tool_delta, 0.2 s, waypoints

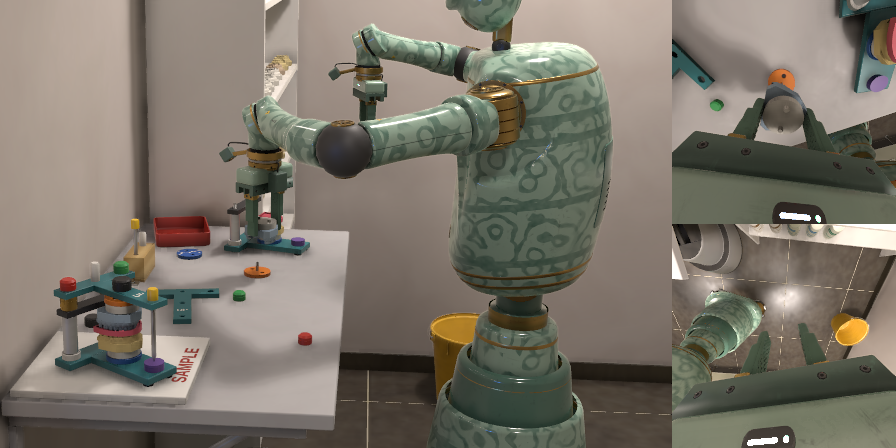R 90 445 2420, 1 100 -1, -27 1 96, 40. L -122 538 1840, 0 100 0, 65 0 76, 53. Base. Camera 1486, 1 28 96, 100 -3 0

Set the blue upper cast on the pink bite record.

R500500500500500500500 L533539492500500538490 B500500500
